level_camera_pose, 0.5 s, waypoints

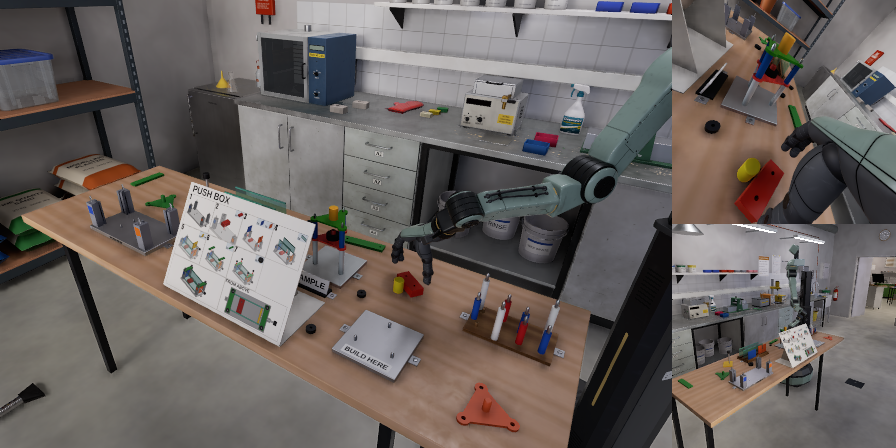R 223 675 952, 0 100 0, -53 0 85, 100, tips 19 -3 149, 30 115 150, 9 115 150, -13 48 80. Base. Camera 734, 1 49 87, 100 -2 0
R556669488500600500447500585100t500500500i500500500m500500500r500500500 B500500500

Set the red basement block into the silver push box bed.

R555676485500600500464500593099i500499500m499501500r499500500
